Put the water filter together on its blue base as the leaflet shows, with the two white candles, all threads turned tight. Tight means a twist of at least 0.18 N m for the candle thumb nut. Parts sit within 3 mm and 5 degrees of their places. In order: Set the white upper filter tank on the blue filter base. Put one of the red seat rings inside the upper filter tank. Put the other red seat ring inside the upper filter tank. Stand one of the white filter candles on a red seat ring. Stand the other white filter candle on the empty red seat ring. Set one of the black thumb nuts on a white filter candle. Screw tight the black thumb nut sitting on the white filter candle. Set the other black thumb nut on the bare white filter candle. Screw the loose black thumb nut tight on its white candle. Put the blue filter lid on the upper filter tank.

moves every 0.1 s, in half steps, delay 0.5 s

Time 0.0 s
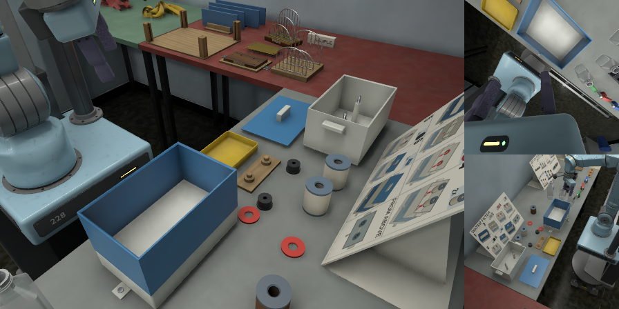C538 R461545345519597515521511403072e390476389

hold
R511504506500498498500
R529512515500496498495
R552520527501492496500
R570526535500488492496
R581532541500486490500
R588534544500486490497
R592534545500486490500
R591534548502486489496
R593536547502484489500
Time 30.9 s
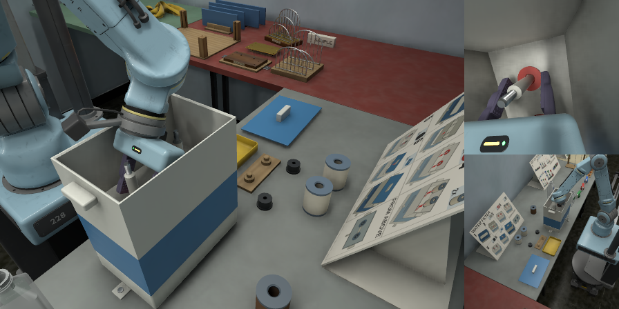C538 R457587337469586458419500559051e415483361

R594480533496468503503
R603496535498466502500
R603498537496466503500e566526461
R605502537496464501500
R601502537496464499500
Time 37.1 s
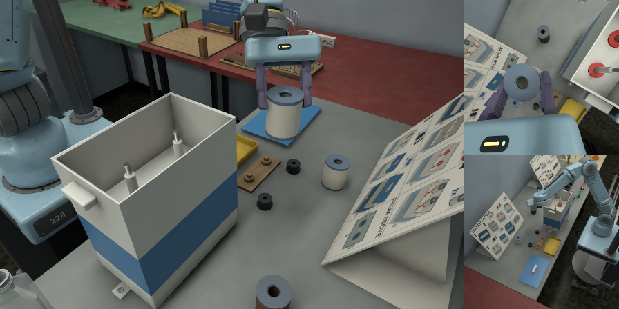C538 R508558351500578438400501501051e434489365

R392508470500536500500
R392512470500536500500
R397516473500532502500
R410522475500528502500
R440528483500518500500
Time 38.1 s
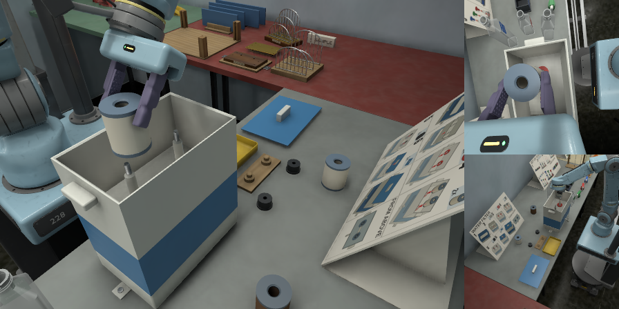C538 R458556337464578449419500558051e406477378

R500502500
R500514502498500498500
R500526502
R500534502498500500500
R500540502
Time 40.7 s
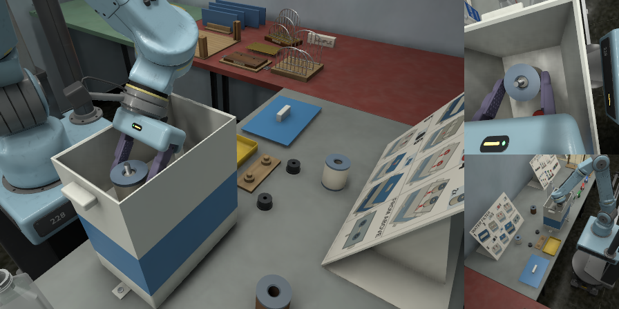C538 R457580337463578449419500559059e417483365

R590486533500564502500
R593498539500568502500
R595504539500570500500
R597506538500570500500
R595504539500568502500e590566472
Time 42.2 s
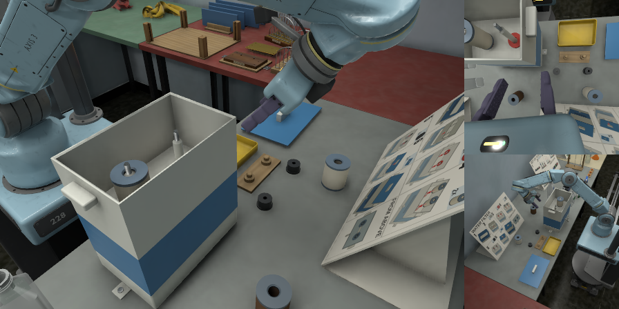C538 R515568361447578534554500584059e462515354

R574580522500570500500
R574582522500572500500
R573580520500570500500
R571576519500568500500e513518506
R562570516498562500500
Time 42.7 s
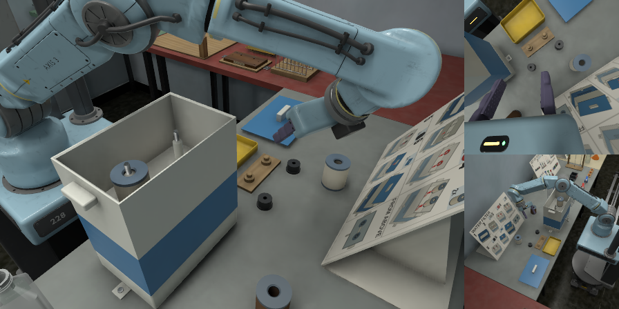C538 R536585368478578559594499535062e469526352

R547556511498548498500
R532540508500534498500
R516522501500518500500
hold
hold
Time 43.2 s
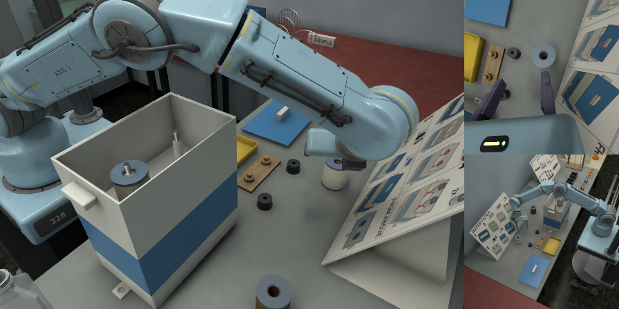C538 R555605373516578561597500474062e473531354

hold
hold
hold
R502512510
R506524519
R509530525
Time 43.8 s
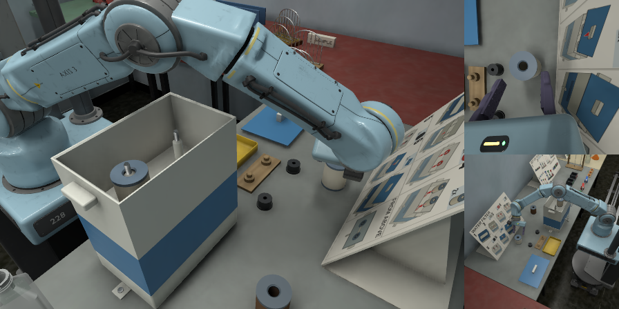C538 R560610374526578557592499460062e474533355

R507528525500500500495
R502526522
R501520516
R500510508
hold
hold
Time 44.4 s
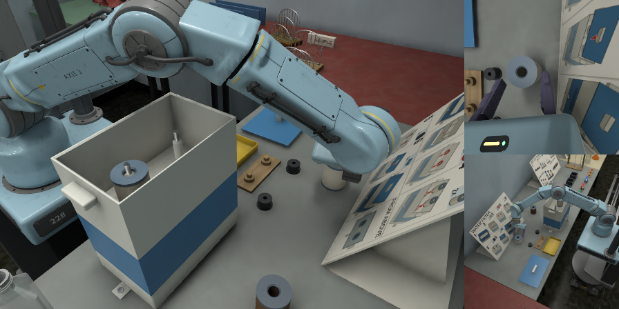C538 R561615378526578557592499460062e477536357

R500500500500500500490
hold
hold
hold
hold
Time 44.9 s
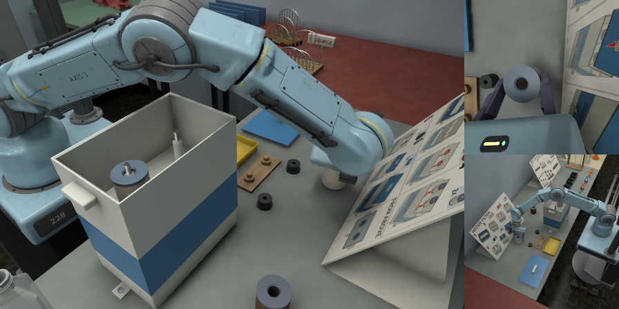C538 R561619381526578557592500460057e478537358

hold
R502500500500500500490
hold
hold
hold
hold
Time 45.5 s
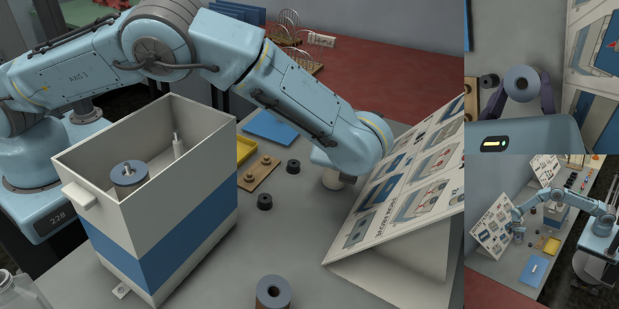C538 R561619381526578557592500460051e478537358

hold
R498480500
R494458499500502502500
R478436492
R460426485500504500500
R445420478
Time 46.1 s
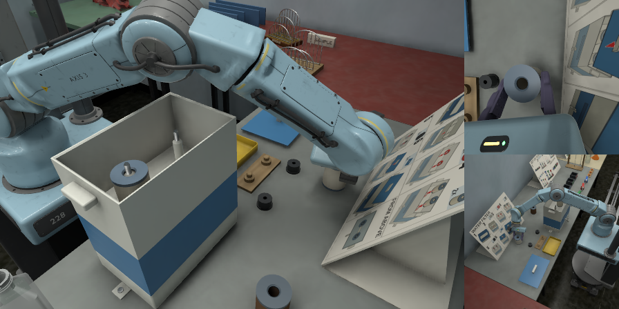C538 R561619381526578557592500460051e478537358

R436420476502506500500
R434424474502506502500
R434424474500506502500
R435424472500506500500
R433422472500506500500
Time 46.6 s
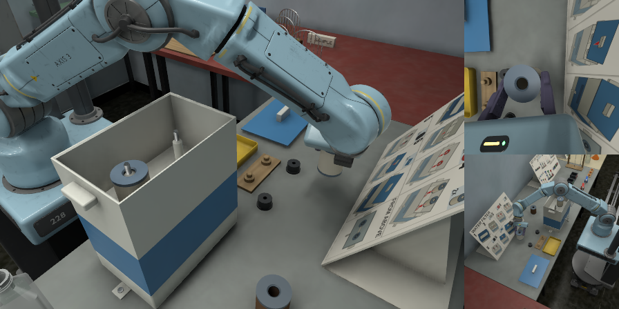C538 R553602378527578557590499457051e469522358

R433422472500504502500
R434424474500504502500
R436424474500506500500
R434424474500506500500
R434424474500506502500
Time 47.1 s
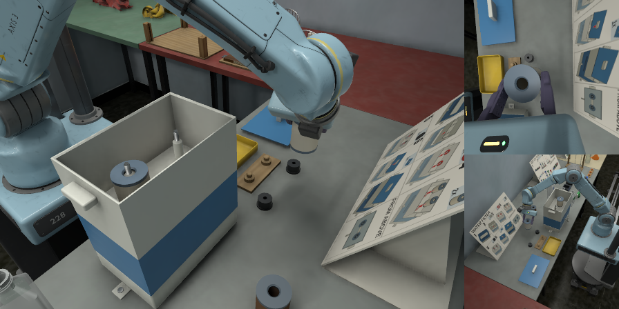C538 R535581371531577555588499452051e449501357

R432426473500506502500
R425438470500506500500
R416454465500506500500
R409480463502506500500
R407502463502506500500
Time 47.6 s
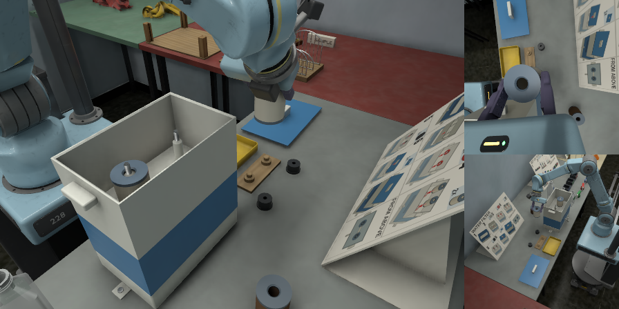C538 R517560364534578553585500447051e430488363

R414518464500506502500
R423528468
R451534479500502502500
R480534490
R495522497
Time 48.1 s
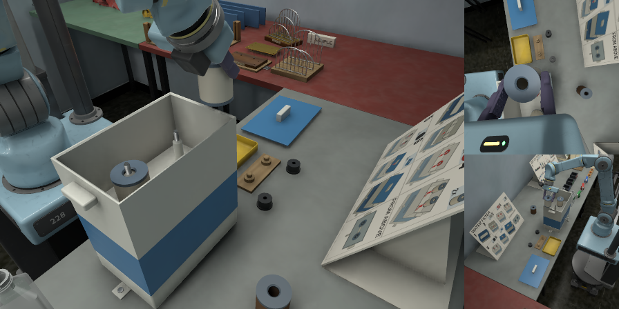C538 R494551355537577551582499442051e411480370

R498508500500500500500
hold
hold
R500514498
R500528498
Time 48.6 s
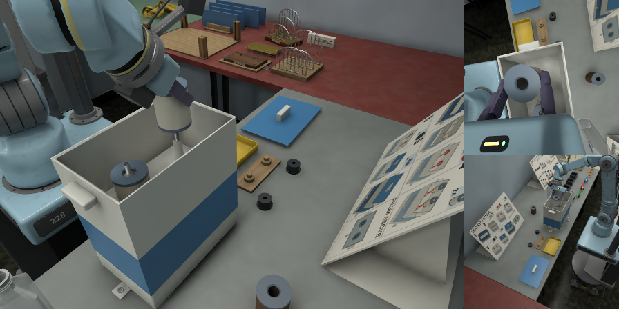C538 R483558351538578551580500440051e408479370

R502536500
R500538502
R500544500
R500548500
R500550500
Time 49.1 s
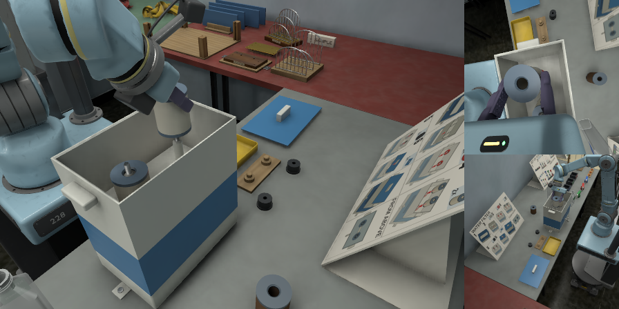C538 R483562350538578550580500440051e409480368

R498550500e515512471
R498540500
R498528498
R500516500
hold
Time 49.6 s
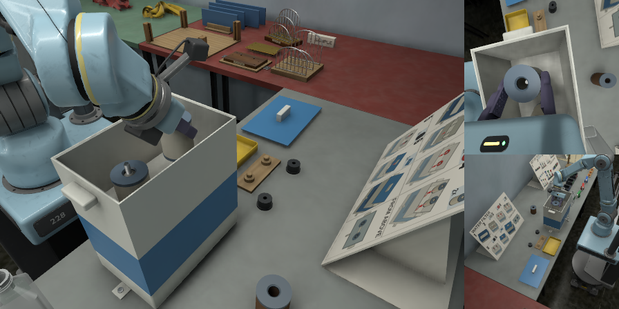C538 R483574351538578550580500440051e414482363

hold
R500500500498500500510
R500500500498500500508
hold
hold
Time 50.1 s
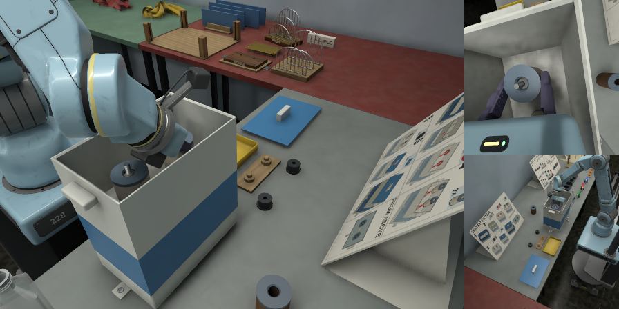C538 R483581350538578550580500440051e416484359

R500496500
R502480498
R504460497502500500500
R506434501500498500500
R510416508498492500497
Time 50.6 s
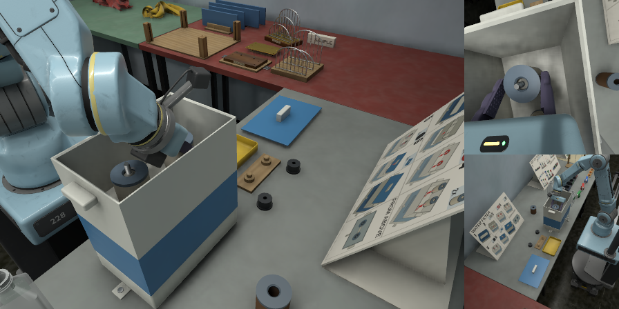C538 R483581350537578550580499440059e416484359

R527424532493474503500
R549446552489456506497
R564470565485444507500
R564484569481438508500
R564502565480438504500
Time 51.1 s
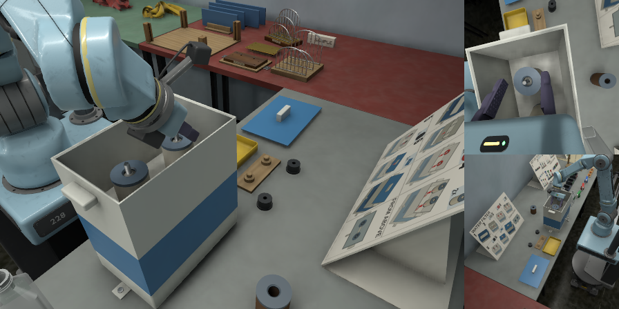C538 R484567351536578550582499443058e412481365

R560518560482438501495
R553538553482438500500
R548554550479438496500
R543570545480438494500
R542580539482438491496
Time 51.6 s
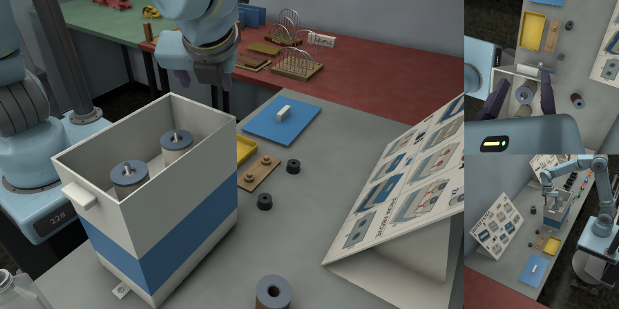C538 R500560367505587548600499490055e424485365

R542588537484438489500
R540586539484438489500
R542586539485438487500
R544588536487438484496
R544588536488440482500
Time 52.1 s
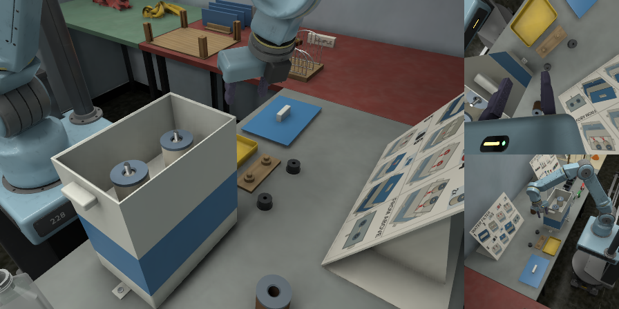C538 R513576380485595528588499548046e445495366

R544586538492440481500
R542582539494440481500e545548512
R539574535495446483500
R530556527497460486500
R520538519500474490497
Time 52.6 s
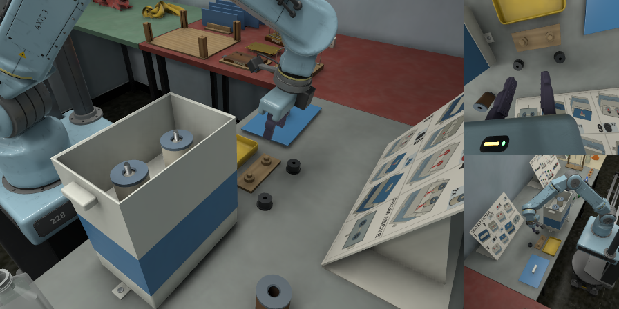C538 R525600391488599507546500589042e462508372

R509518506501486494500
R502506502500496498500
hold
hold
hold
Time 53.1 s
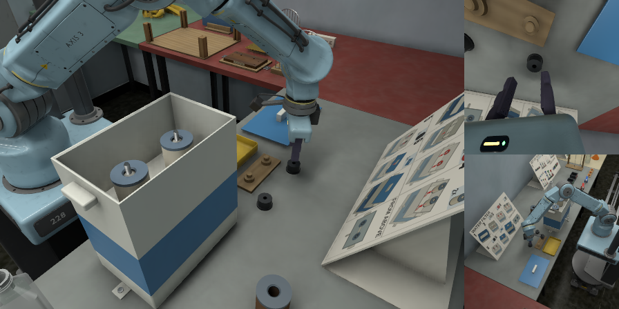C538 R534617399500600501504499600040e471519375

hold
R500514498
R500530498
R500538498
R498538498500500498496
R499532494
R501524494
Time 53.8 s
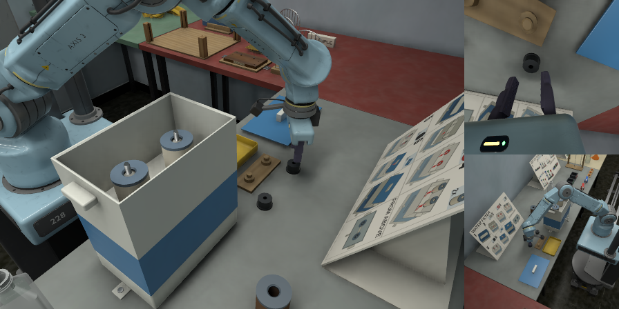C538 R534618400501600500502500600039e472520375

R501514496
hold
hold
R500498500500500500488
hold
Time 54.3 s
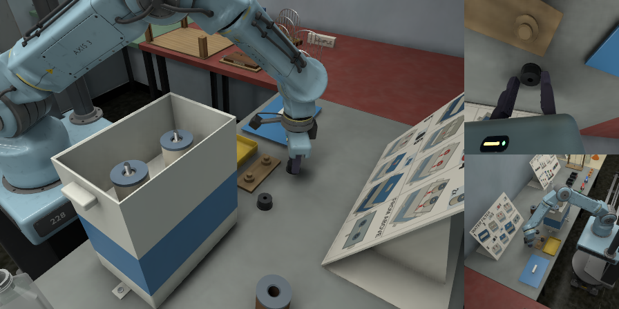C538 R534627399501600500502500600035e475524375

R500500500
hold
hold
R500500500500500500490
hold
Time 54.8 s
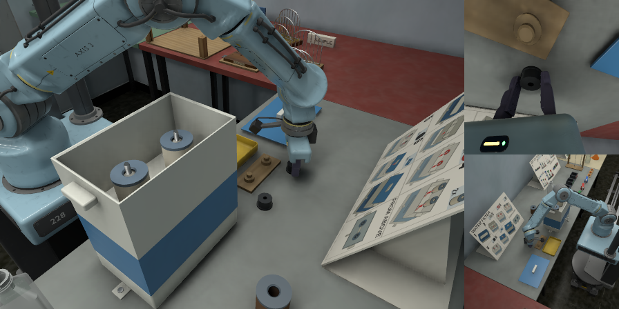C538 R534628398501600500502500600029e475524375

hold
hold
hold
R498482500
R498460498500498502500
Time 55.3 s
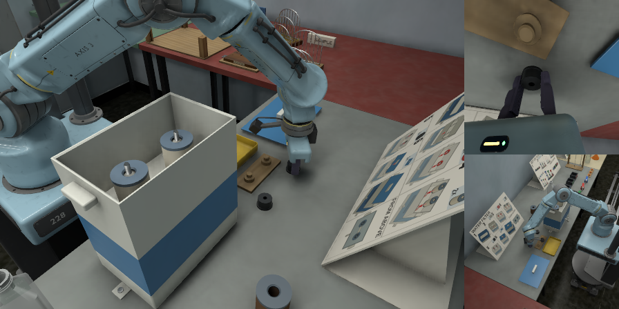C538 R534628398502600500502500600028e475524375

R488436488500486502500
R477424478500474500500
R466414470500466500500
R461414467500460500500
R461414465500456500500
R461414465500456502500e438452465
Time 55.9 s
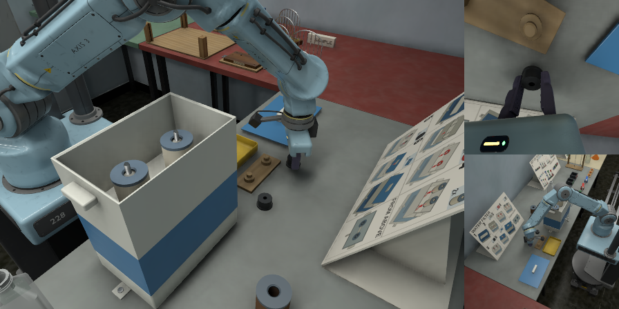C538 R533621397501600500498500600028e472519373

R461414465500456502500e437454468
R460414463500456502500e434454474
R459414465500456500500
R460416463500456500500
R455418460500456502500
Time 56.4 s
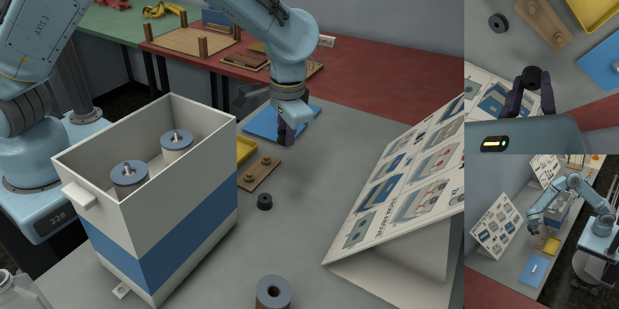C538 R523597388501600501461500592028e455504365

R453424456500454502500
R444434452500452500500
R437446447500450500500
R431460440498450500500
R429476436500450502500
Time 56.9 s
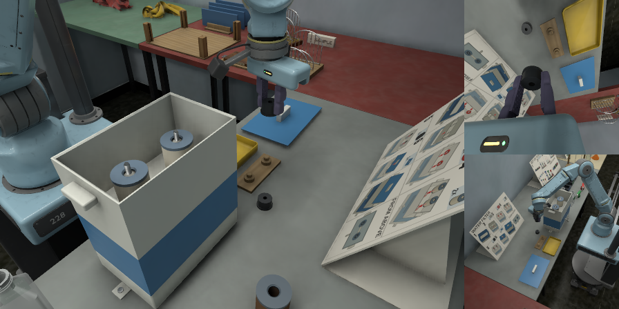C538 R511573378501600501427500568028e437492361

R426492433500452502500e431482501
R423502431500454500500e434484505
R424508433500454500500
R424510435500456500500
R423512431500456500500
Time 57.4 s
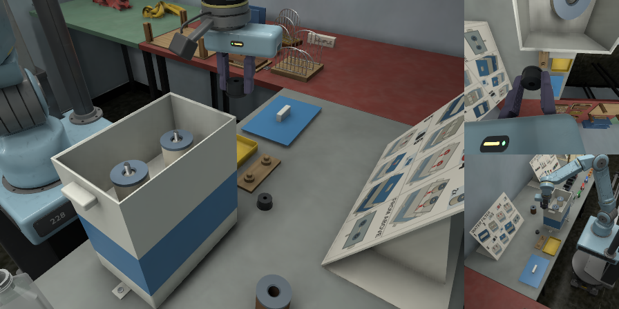C538 R494560363501600501404501528028e416483361

R424512433498456500500
R431514438498460502500
R439518447500464502500
R461526465500476500500
R483530485500490500500
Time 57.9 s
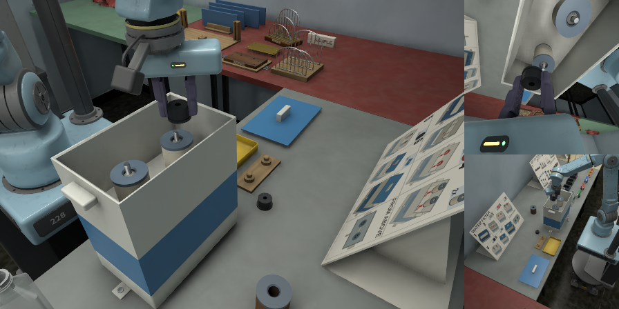C538 R473562344502600501401502485028e400479366

R497520496
hold
hold
hold
hold
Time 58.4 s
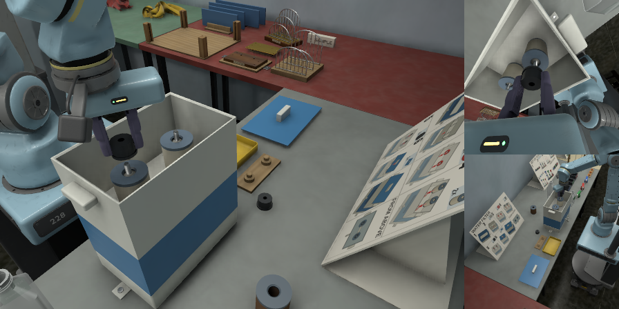C538 R460568333501600500408501460028e395479366

R500504500
R500510502
R498512502
R500510500
R500510500
R500512500
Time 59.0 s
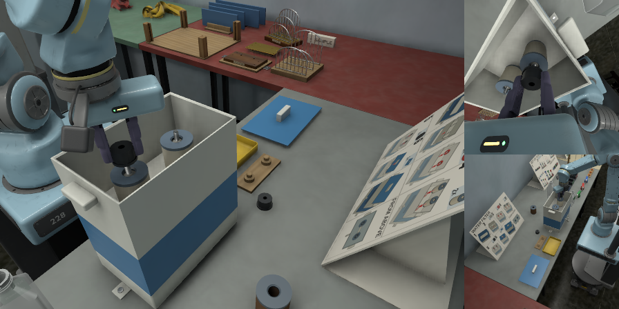C538 R460569333501600500408501460028e395479365

R500512500
R500512500
hold
R500502500
R500500500498500500500
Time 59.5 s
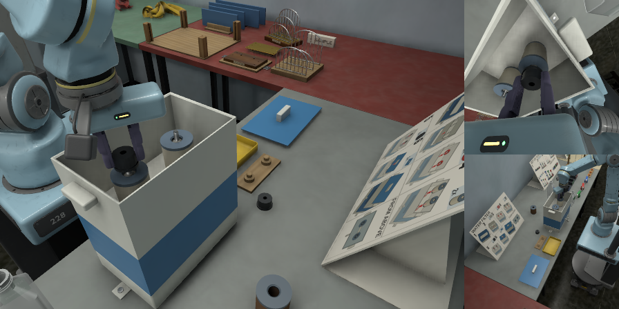C538 R460572333501600500408501460028e395479362

hold
R500500500498502500506
R500500500498520500500
R498498502498542500500
R499498506498570500500
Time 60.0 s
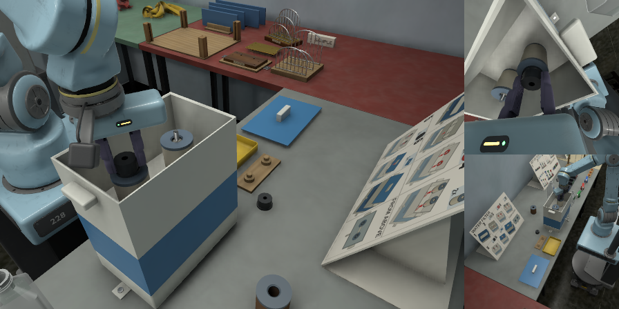C538 R460574333501600500408501460028e395480361

R500498510498592500500
R502498512500598500500
R504498511500598498500
R506498511498600498500
R508498509500600500500
R509498506500598498500
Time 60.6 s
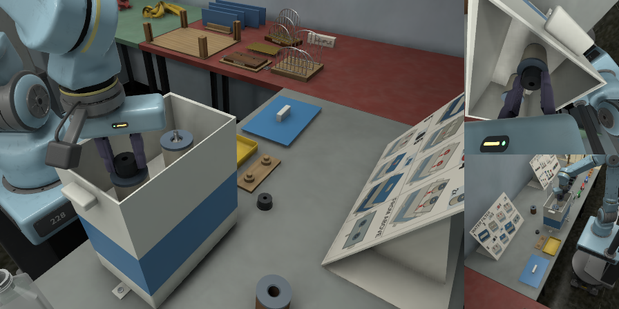C538 R459574334501600500400501500028e397479366

R511498506498596498500
R511498504500594500500
R511498502500596498500
R512498500498598498500
R512498498500598500500
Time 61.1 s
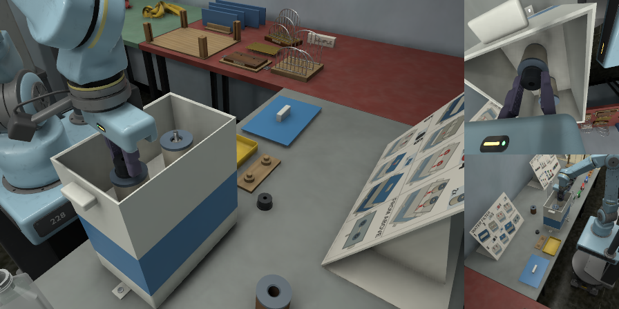C538 R461574337501600500441501581028e400478369

R511498496500598500500
R509498494500598498500
R509498492500598498500
R508498490500600500500
R506498489500602500500
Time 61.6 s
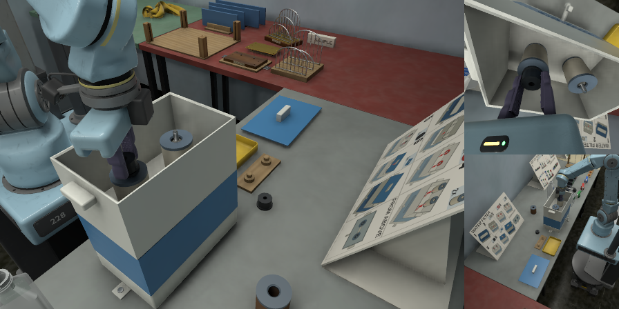C538 R464574337501600500528500596028e403479369

R504498487500604498500e503502493
R500498488500604498500
R498498488500604500500
R496498489500602498500
R494498489500598498500
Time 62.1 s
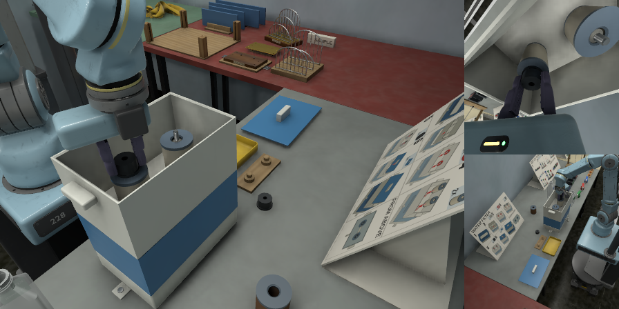C538 R466574335501600500594500535028e406479369

R495498493500582498500
R495498495500562498500
R497498496500536500500
R498498498500516500513
hold
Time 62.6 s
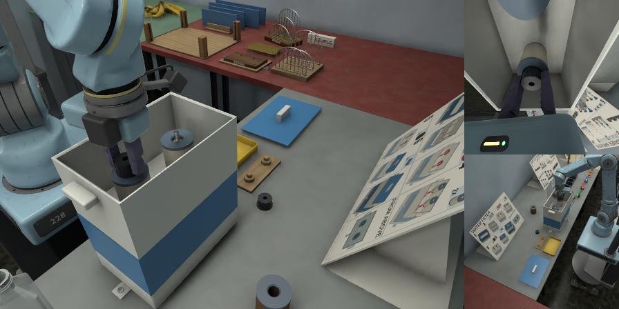C538 R466574332501600499581499442028e407479368

R500500500
R500500500500500500500
hold
R503500495500496500500
R507500493500488500500
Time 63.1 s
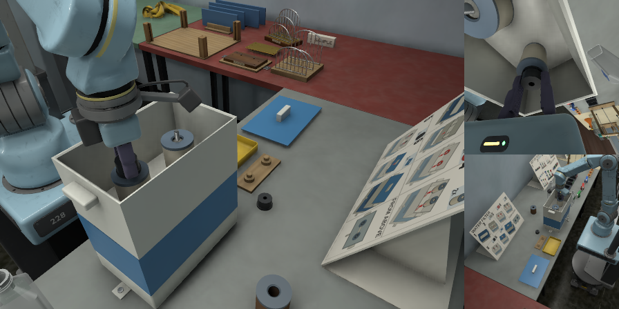C538 R465574331501600500552499414035e407479369

R508500498500470500500
R507500507500446500500
R508500511500420500500
R509500513500402500500
R507500517500394500500
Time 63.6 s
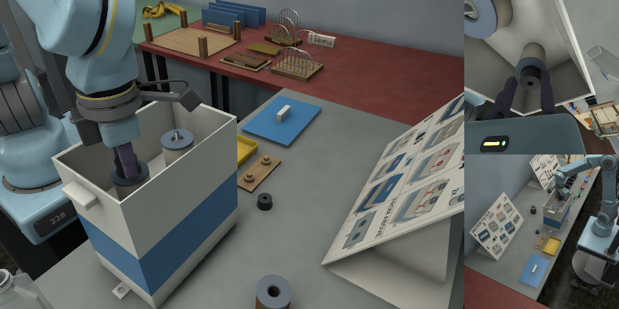C538 R466574330501600500555499417041e407479368

R503500518500394502500
R499500516500396502500e489500496
R497500517500398500500e487498496
R493500516500398500500
R491500514500398500500
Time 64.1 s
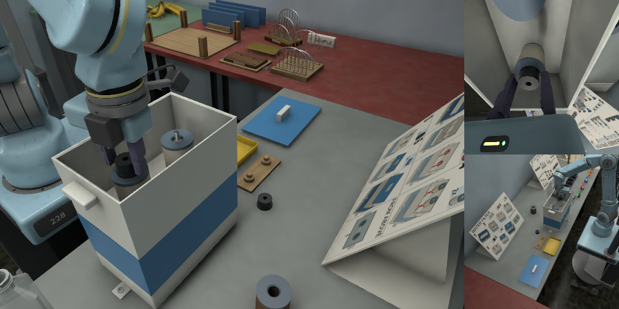C538 R468574333501600500598499478041e407479368

R488500512500400500500
R487500509500400500500
R485500507500402500500
R484500503500404500500
R484498501500408500500
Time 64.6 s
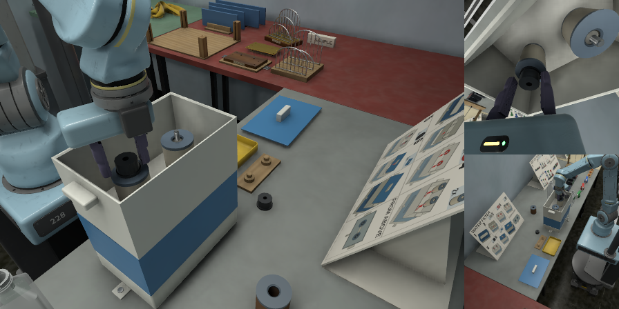C538 R466574337501600500573499568041e404479368

R485500499500408500500
R485500495500408500500e487500498
R486500492500404500500e487500494
R488500490500404500500e489500494
R490500490498404500500
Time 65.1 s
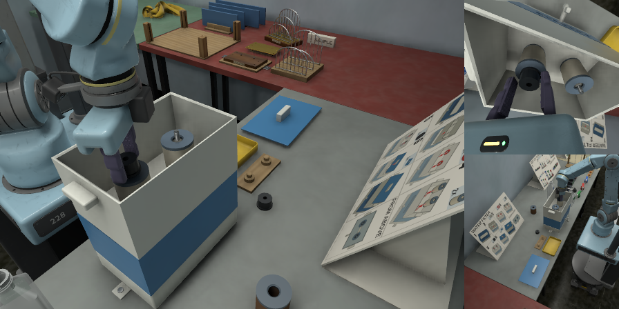C538 R463574339501600500490500600041e401478370

R491500485500404500500
R493500485500402500500
R497500482500398500500
R501500484500398500497e487506466
R505500485500408500500e486508460
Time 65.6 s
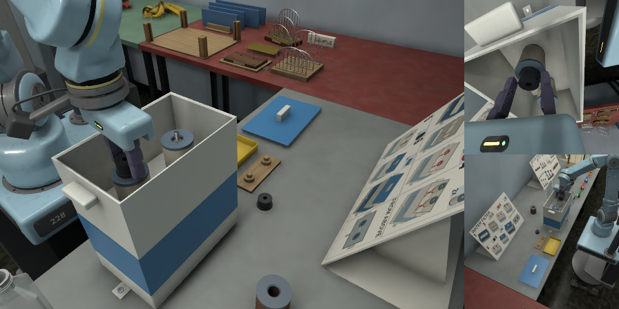C538 R459574337501600500416501554041e398478370

R506500489500428500500
R505500495500458500500
R504500497500484500500
R500500500
hold
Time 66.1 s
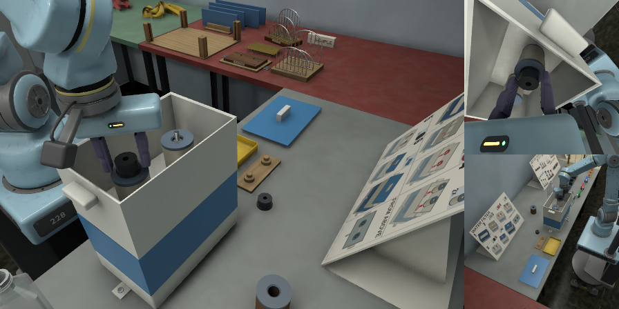C538 R459574332501600500406501466038e395479362

R500500500500500500495
R502500502
R505500503500500502490
hold
R502502500500502500494
R500502502500518500500
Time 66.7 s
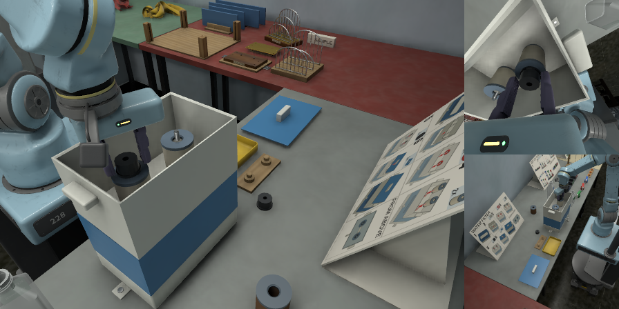C538 R459574332501600500414501448038e395480360

R499502504500542500500
R500502508500570500500
R500502512500592500500
R501502514500602500500
R503502514500604500500
